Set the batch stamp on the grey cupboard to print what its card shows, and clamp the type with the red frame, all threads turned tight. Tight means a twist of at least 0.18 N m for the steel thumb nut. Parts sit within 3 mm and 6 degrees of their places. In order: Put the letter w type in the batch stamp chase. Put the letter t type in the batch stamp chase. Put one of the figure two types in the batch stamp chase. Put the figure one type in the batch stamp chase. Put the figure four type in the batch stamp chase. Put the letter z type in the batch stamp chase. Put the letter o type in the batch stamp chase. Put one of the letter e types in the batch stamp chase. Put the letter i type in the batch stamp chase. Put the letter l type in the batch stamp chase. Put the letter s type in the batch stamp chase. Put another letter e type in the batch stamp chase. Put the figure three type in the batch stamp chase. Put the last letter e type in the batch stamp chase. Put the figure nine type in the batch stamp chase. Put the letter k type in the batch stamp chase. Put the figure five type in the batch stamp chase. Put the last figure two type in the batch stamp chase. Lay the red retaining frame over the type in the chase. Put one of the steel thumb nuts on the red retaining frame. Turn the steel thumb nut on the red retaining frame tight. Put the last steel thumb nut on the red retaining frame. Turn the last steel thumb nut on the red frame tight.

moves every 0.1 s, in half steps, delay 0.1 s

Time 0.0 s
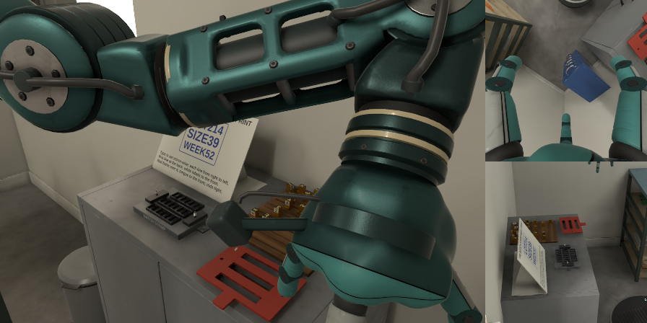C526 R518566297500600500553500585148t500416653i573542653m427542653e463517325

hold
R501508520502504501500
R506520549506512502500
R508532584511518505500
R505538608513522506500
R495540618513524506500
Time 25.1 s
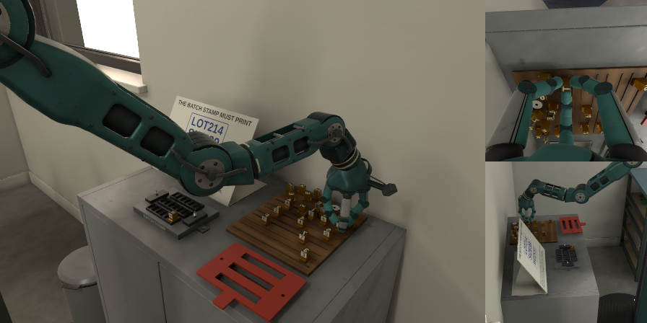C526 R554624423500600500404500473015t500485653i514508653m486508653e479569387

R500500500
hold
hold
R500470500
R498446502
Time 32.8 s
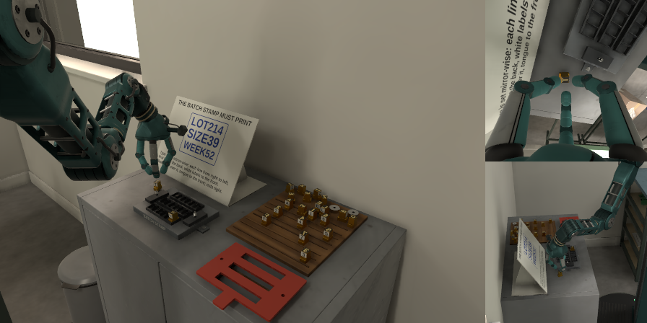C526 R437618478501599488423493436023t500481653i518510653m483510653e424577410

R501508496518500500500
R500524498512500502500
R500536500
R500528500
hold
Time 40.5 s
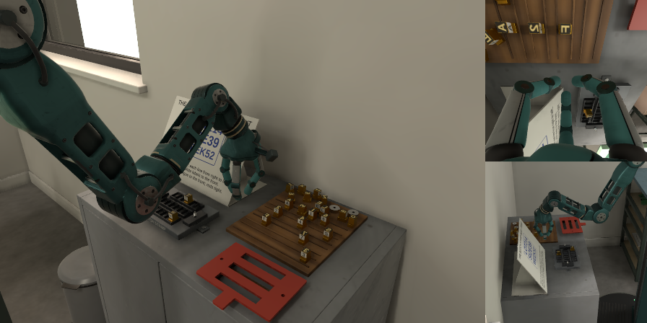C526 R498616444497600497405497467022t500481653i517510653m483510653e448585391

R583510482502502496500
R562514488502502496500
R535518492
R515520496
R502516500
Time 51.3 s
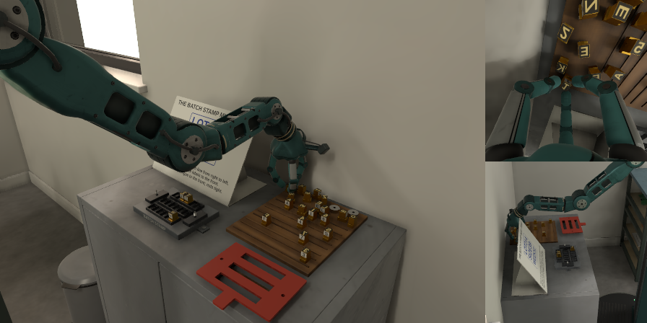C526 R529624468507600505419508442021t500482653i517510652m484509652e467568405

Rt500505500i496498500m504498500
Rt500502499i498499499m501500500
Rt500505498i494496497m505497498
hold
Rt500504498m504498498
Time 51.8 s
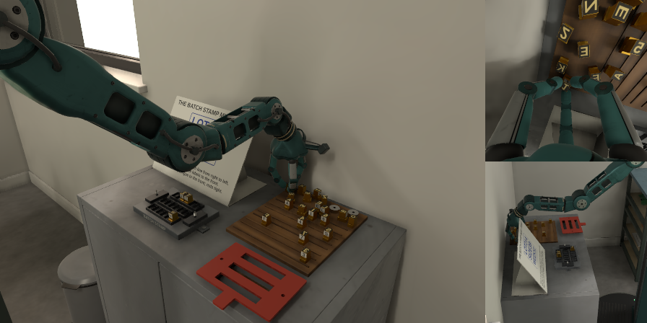C526 R529624468507600505419509442015t500484653i514508653m487508653e467567405

hold
hold
R500472500i495497498
R497444496
R484438480500500502500
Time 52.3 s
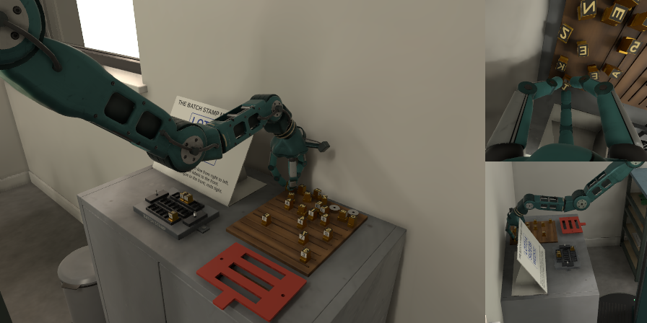C526 R529621468507600505419509442015t500484653i514508653m487508652e467568405

R465454457498502504500
R444466432497504506500i494497497m504498498
R426476416495506507500t500505498m505498497
R415488409493508507500i493496497
R406492413493510509500
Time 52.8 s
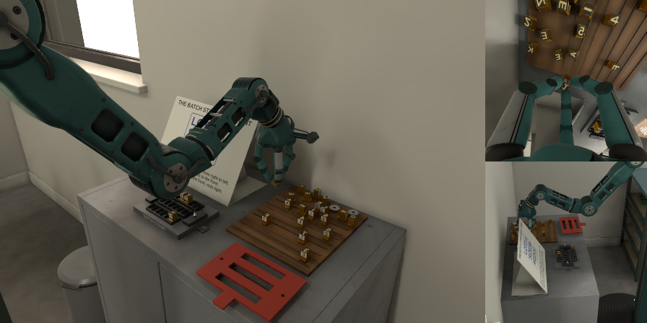C526 R516611453503600503417504445015t500485653i514508653m487508652e460577397

R396496432491512509500i494496497
R385498455491516509500
R378502489489520507500
R376506521492524503500
R379508545494526499500
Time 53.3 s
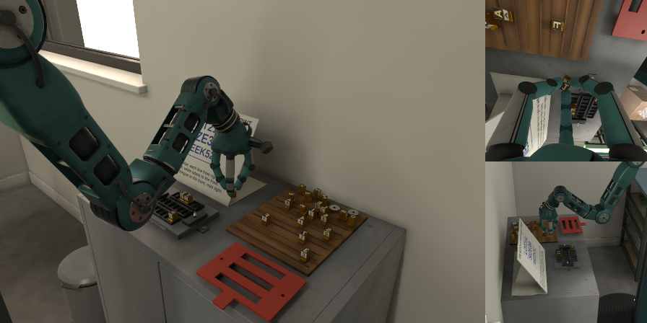C526 R487610441498600497410496457015t500485653i514508653m487508652e445587388

R386510560496524498500
R392512571499524494500
R397516578501524492500
R403518582503522490500t500504498m504498498
R409520585505520489500t500505498m505498498
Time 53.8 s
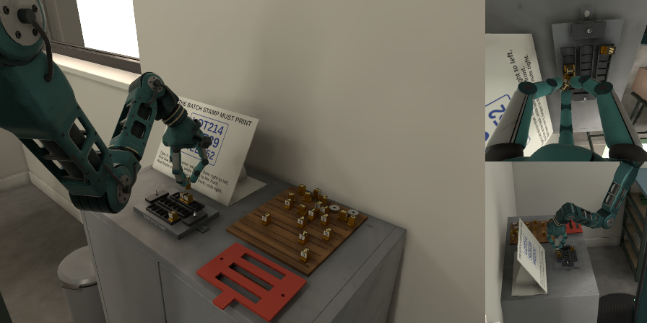C526 R459613458502600495403501478015t500485653i514508653m487508652e432586397

R412524586507518489500t500503499i495497498m503499499
R419528580509516491500t500504498m504499498
R439536565507512493500i494497497m505498498
R460542543507508495500t500505498i493496497m505498498
R481536522m505498498
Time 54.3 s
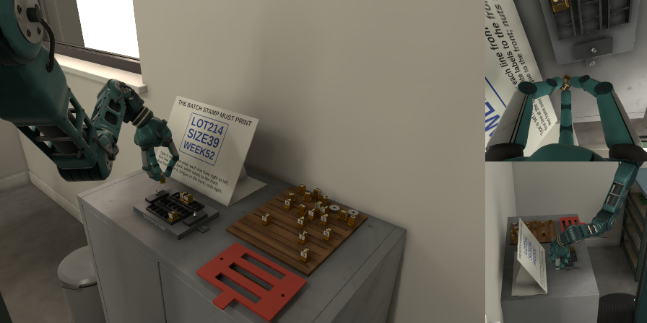C526 R439621478511599500401511492015t500485653i514508653m487508652e421577411

R493526505m505498498
R500514500m505498498
R500510498t500503498i495497497m504499498
Rm504499498
Rm504499498
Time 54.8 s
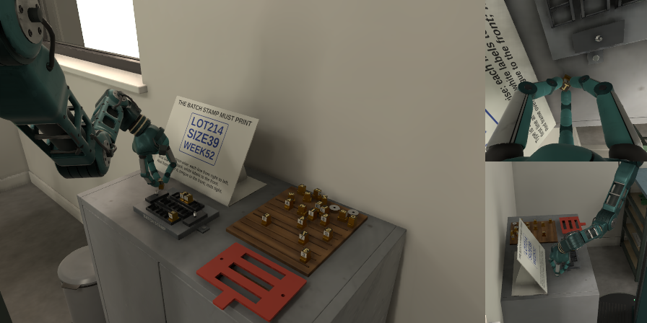C526 R438627479511599501401511493015t500484653i514508653m487508652e420576412

Rm504499499
hold
Rt500503499i496498498m503499499
Rt500501500i499499500m501500500
Rt500499500i501500500m500500499
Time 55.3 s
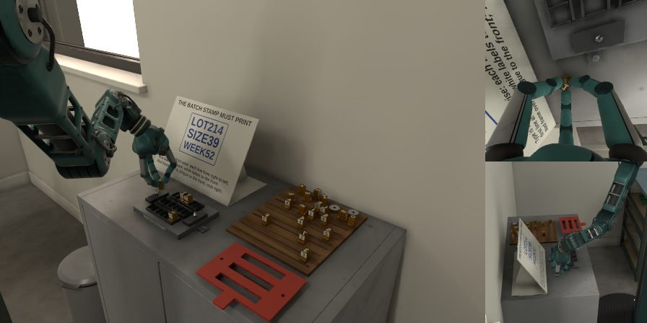C526 R438627479511599501401511493015t500484652i514508653m486508652e420576412

Rt500499500i501501500m499501500
Rt500498500i502501500m498501500
Rt500498500m498501500
hold
hold
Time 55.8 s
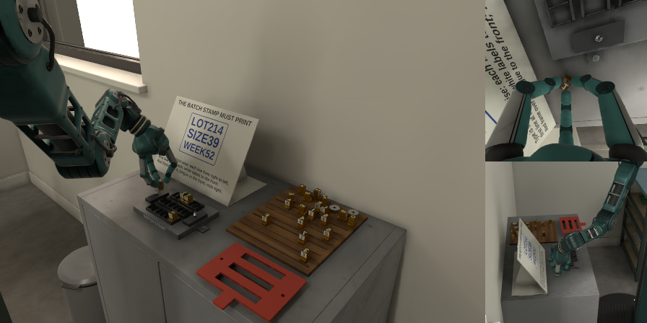C526 R438627479511599501401511493021t500481653i516510653m484509652e420576412

R500498500t500499500
R500484500m499501500
R500470500498498500500i501500499
R502472500495488505500
R502484500493474511500
R502496500490454517500
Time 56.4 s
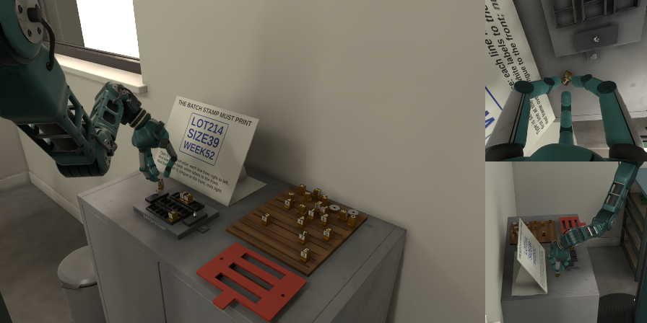C526 R438622479509600500401509487023t500480653i517510652m483510652e420576412

R502498500488438519500
R502500500490430517500
R502500500496428514500
R500500498503428508500
R500500498506430503500
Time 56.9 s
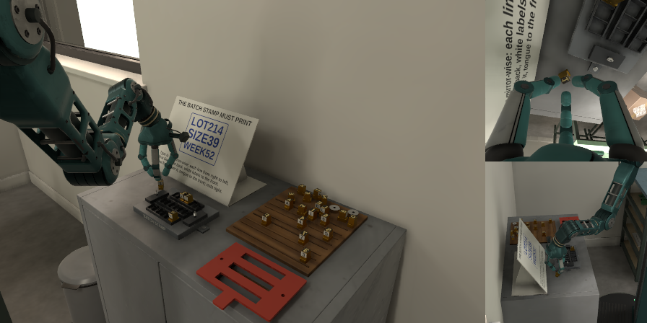C526 R438621480497600494424494435023t500480653i517510652m483510652e425579409

R500502498508442499500
R500502498510454497500
R500506498508472499500
R500508498504484499500
R500508500
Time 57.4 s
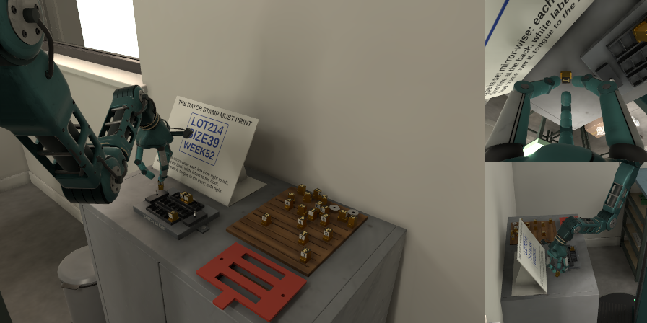C526 R438622479500600500457500410023t500480653i517510652m483510652e427584401

R500504500
hold
hold
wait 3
R500506500
R500514500500498500500
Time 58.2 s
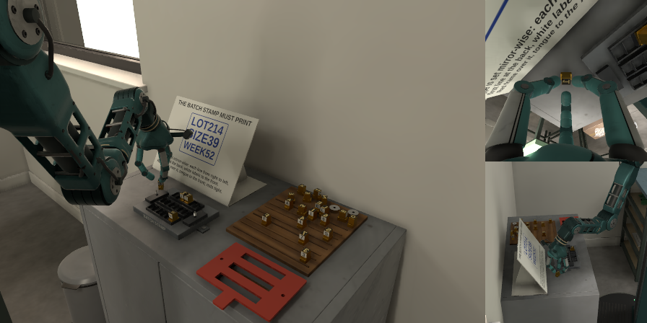C526 R438623479500600500458500409023t500480653i517510652m483510652e427584400

R500518500
R500518500
hold
hold
R500500500
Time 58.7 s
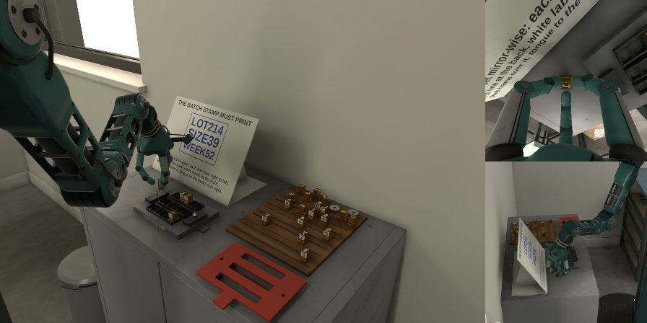C526 R438627479500600500459500409023t500480653i517510652m483510652e427585399

R500500500
Rt500503499i498499500m502499500
Rt500506499i493496500m504498500
Rt500505500i496498500
Rt500499500i501500500m504498500
Rm504498500
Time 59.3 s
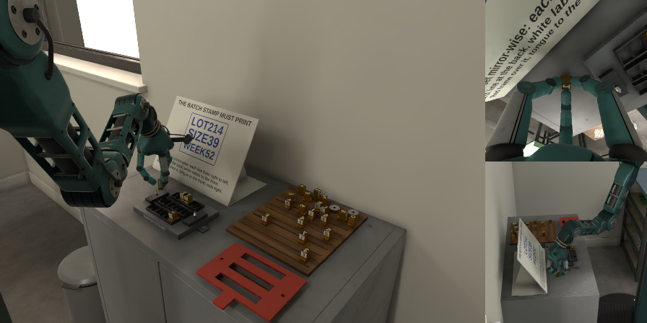C526 R438627479500600500459500409017t500483653i515509653m486508652e427585399

Rm504498500
Rt500503499i496498499m501499499
Rt500506498i493496497m504498497
hold
hold
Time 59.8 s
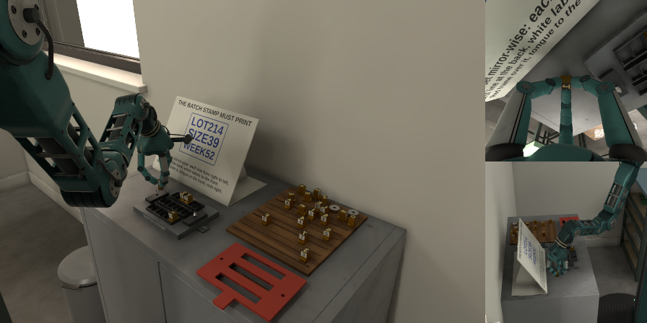C526 R438627479500600500459500409013t500484652i515509652m490506651e427585399

R500488500i495497498m501500500
R502474496500502500500t500503499i496498498
R514456486496516498500
R528448469490532497500
R538452456487550494500
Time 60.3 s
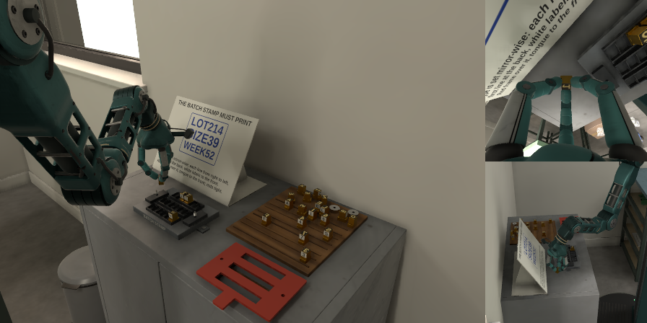C526 R440620477501600498453499412014t500483652i515509652m490506651e427584400

R545464449485562492500t500504499i495497498
R545474449485568490500m502499499
R545482451489568491500t500505498
R540490455493562489500
R535500462495550489500
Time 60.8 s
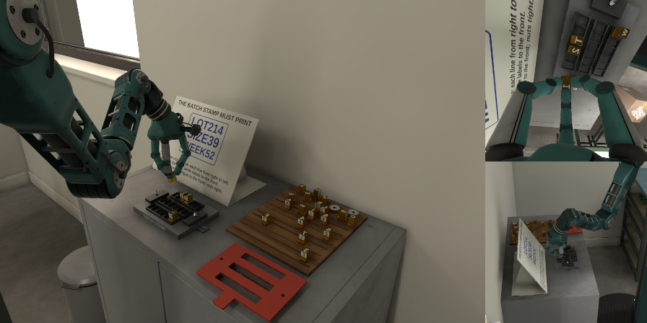C526 R451613464503599487413496451013t500484652i515509652m490506651e428582403

R524512473497532494500
R512522483499518496500t500503498i496497498m500500499
R505518495t500503499
hold
R500500500m501500500
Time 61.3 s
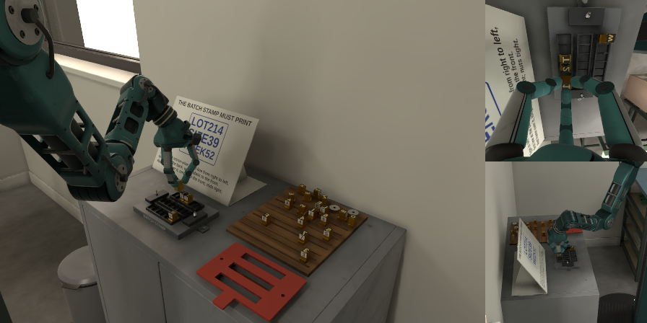C526 R455616459504599485405500470014t500484652i515509652m490506651e429583402

hold
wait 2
R500500500
hold
hold
R500514498504500499500
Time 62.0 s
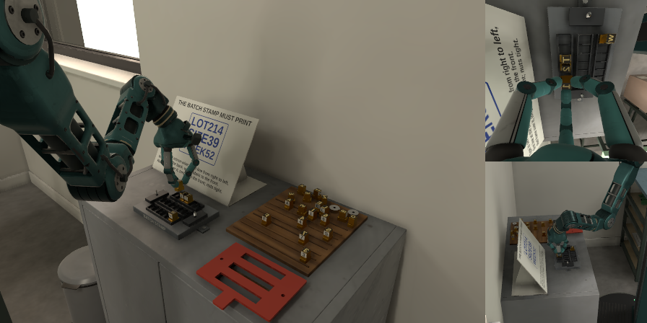C526 R455616459505599485405500470014t500484653i515509652m490506651e429583402

R501526494506500499500
R499524494504500499500
R500512498
R499508504
R501508506502500500500
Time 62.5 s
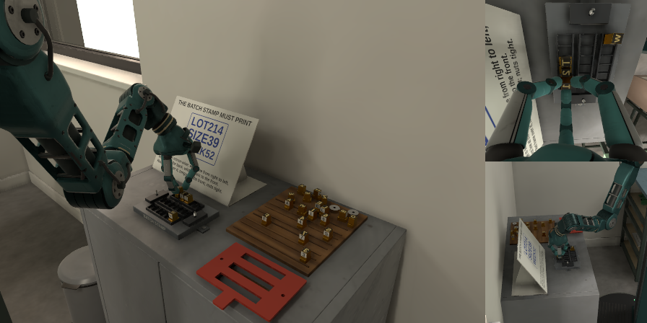C526 R455620459506599487405502470014t500484653i515509652m490506651e429585399

R502508500510500503500
R501506492518500504500
R502504488522500505500
R501504490521500507500t500504498i495498498
Ri495498498
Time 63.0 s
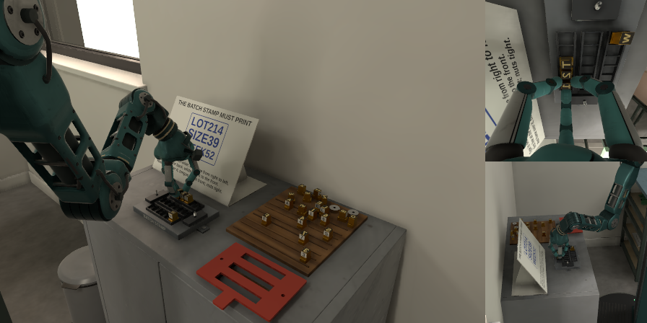C526 R455622458503600499405502470014t500484653i515509652m490506651e429588393

R500502498i495498498
R500500500500500500500i495498498
hold
Rt500503499i496499499
Rt500501500i499499500
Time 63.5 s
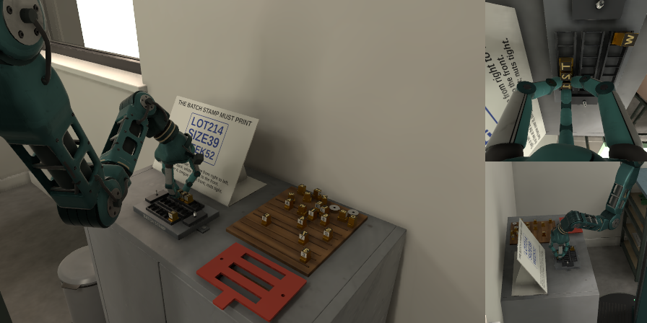C526 R455622458501600503405502470013t500484652i515509652m490506651e429589390

Rt500499500i501500500m499500500
Rt500499500m499501500
R500502500t500498499i502501499m498501500
Rm497501500
Rt500498500i502501500
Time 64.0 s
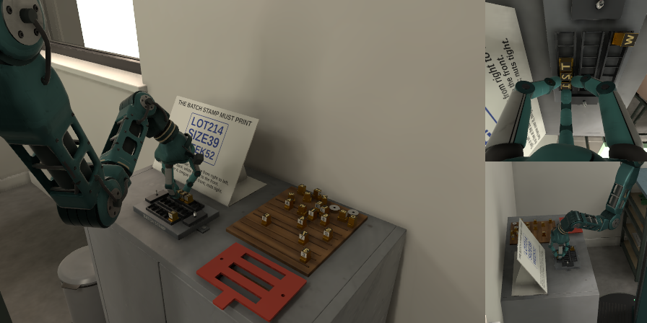C526 R455623458501600503405502470017t500482652i516509652m489507651e429589390

Rt500499500i501500500
R500496500m499501500
R500482500m497502501
R504468499
R525468491m497502501
R553478481498500502500
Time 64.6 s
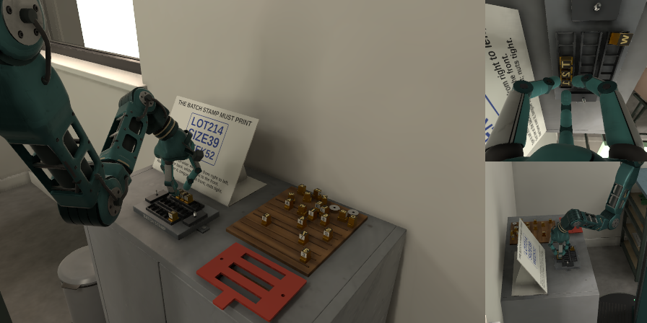C526 R455620458501600503405502470021t500480652i517510652m486508651e430588391

R587486467496498503500
R614490456494498503500
R627494452496498503500
R629496450496498501500
R627498450498498500500
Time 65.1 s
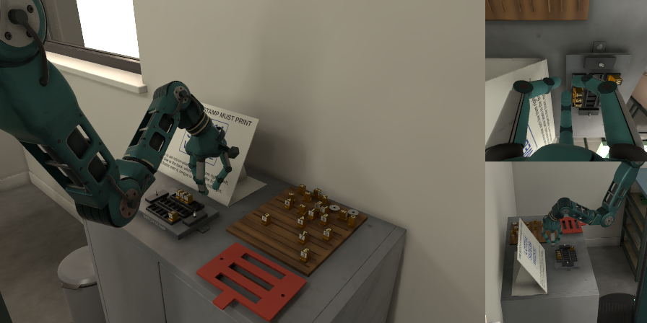C526 R475616450499600500405499469023t500480652i517510652m483510652e439588390

R627500450
R627502450
R625502451
R619504453
R608508457502502496500
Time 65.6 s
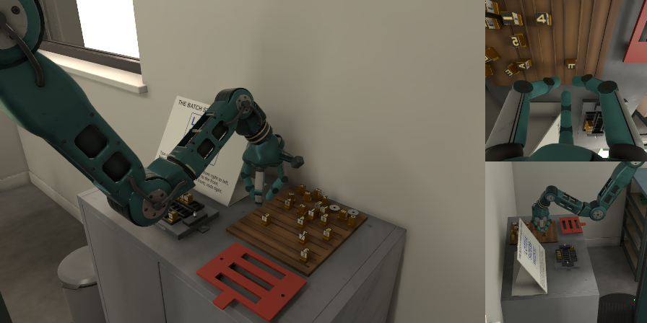C526 R511616436498600499405497468023t500480652i517510652m483510652e454584388

R585512466
R557514477501502496500
R530518490
R510520497
R500514500
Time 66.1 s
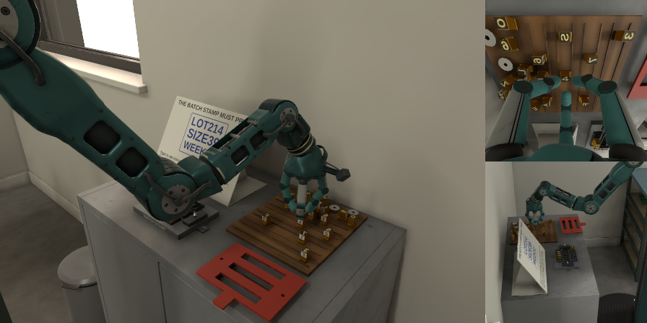C526 R531619428499600500405499469023t500480652i517510652m483510652e464580386

hold
hold
hold
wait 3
R500506500
R500512500
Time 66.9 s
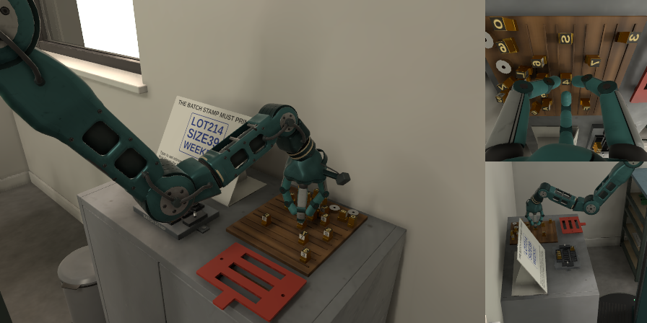C526 R531621428500600500405500469023t500480652i517510652m483510652e463581386

R500516500
R500516500
R500512500
hold
hold
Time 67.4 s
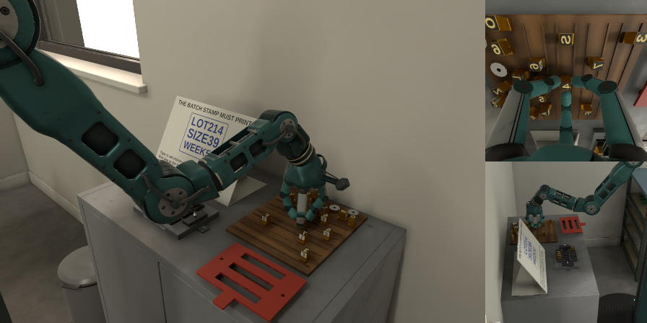C526 R531624428500600500405500469023t500480652i517510652m483510652e463581385

hold
Rt500504500i496498500m503498500
Ri492495500
Rt500504500i496498500m504498500
Rt500499500i501500500m504498500
Rm504498500
Rm504498500
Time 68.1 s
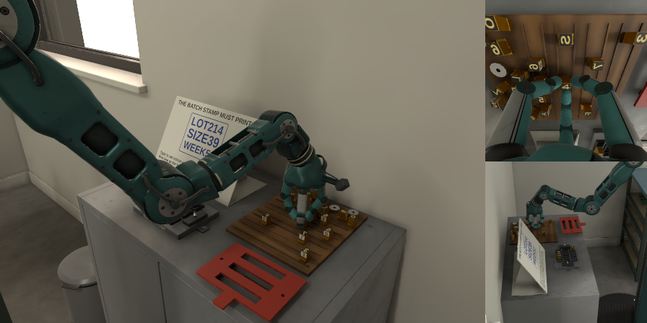C526 R531624428500600500405500470017t500482653i515509653m487508652e463581385

Rt500504499i494497498m502499499
Rt500506498i492495497m503498497
Rt500505499i493496498m502499498
hold
hold
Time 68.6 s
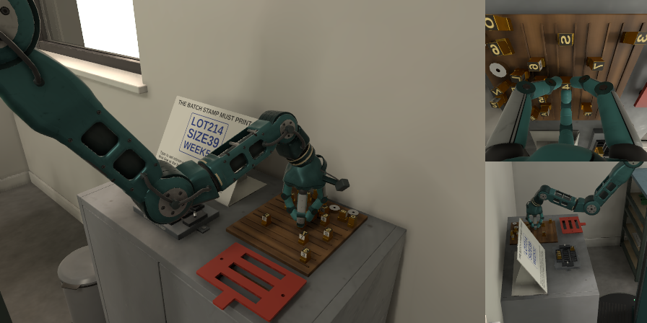C526 R531624428500600500405500470013t500483652i514508653m490506651e462581385

R500470500t500504498i494497497
R496444501
R476446511t500505498
R451466520496498501500i494497497
R417480534494498501500
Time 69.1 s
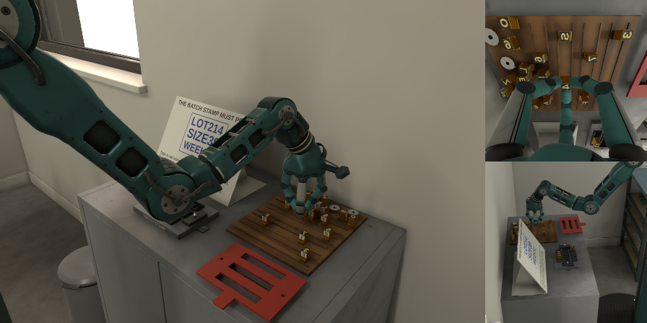C526 R531617428500600500405500470013t500483653i514508653m490506651e463581387

R391486547492496499500
R379492551490496499500
R377494551490498497500
R377496551493500495500
R377498551495500493500
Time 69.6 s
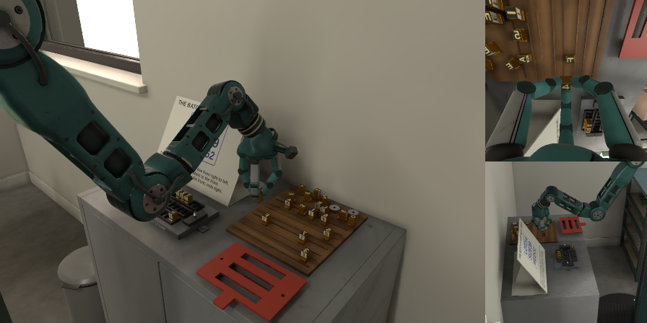C526 R503613440502600493406499467013t500483653i514508653m490506651e450584391

R377498551497500492500
R377500551499500490500
R377500549501500490500
R381502547503500490500
R394506543505500491500
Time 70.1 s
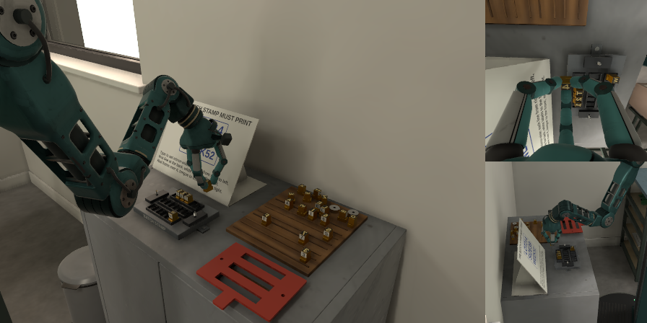C526 R471612453511599491406507467013t500483653i514508653m490506651e434586395

R413510535505500493500i493497497m501499500
R443514523502500496500
R468518514502500498500
Ri493497497m502498499
R498506500i493497497m502498499
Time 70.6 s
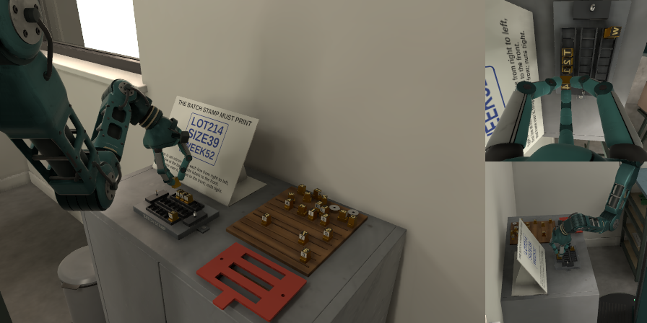C526 R451615461517598494406514468013t500483653i514508653m490506652e425586398

Ri493498497m502498499
Ri493498497m501499499
Ri493498497m501499499
Ri493498497m501499499
Ri493498497m502498499
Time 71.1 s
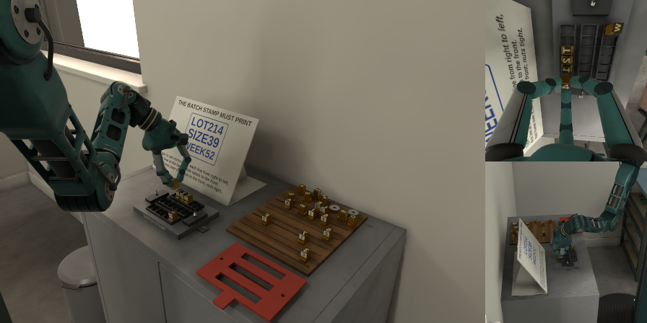C526 R451616461517598494406514468013t500483653i514508653m490506651e425586397

Ri493498497m502498499
Ri493498497m502498499
Ri493498497m501499499
R500502500i493498497m501499499
R502512498i493498497m501499499
R502524498502500500500t500505497i493498496m502498499
R502522498i493498496m502498499
R502514498i493498497m502498499
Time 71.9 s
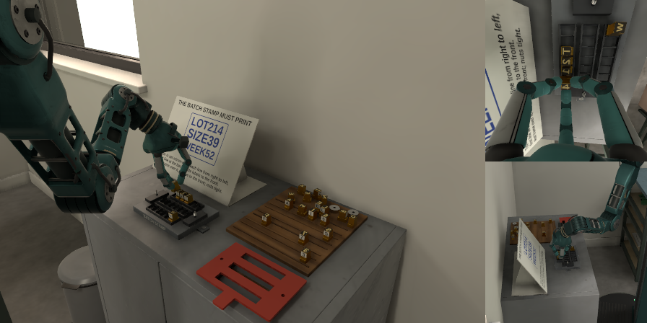C526 R451619461517598495406514468013t500483653i514508653m490506651e425586396

R498508500i493498497m501498499
R496508501500500502500i493498497
R500506500501500510500t500505498i492498497
R506506499504500519500i492498497
R508506497505500521500i492498497
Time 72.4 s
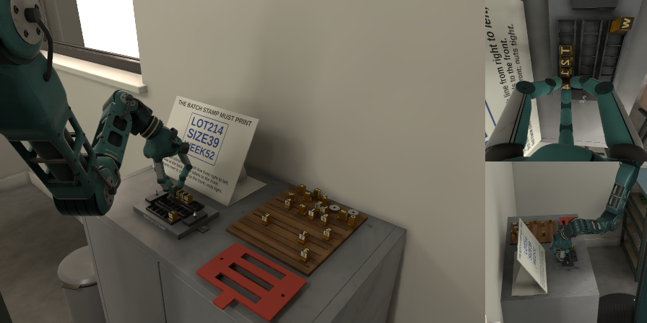C526 R451622461514599495406512468013t500483652i514508652m490506651e426587395

R508504497503500521500i493498497
R504502499502500514500i493498497
Ri493498497
R500500500i493498497
Ri493498497
